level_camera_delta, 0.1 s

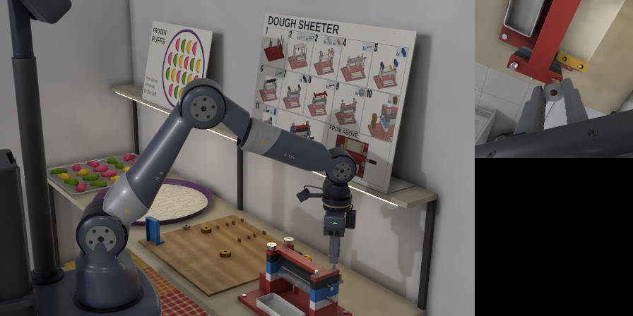R 228 687 1388, 0 100 0, 23 0 97, 24. Base. Camera 1669, 0 31 95, 100 0 0

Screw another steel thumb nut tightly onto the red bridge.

R501506500500500500491 B500500500
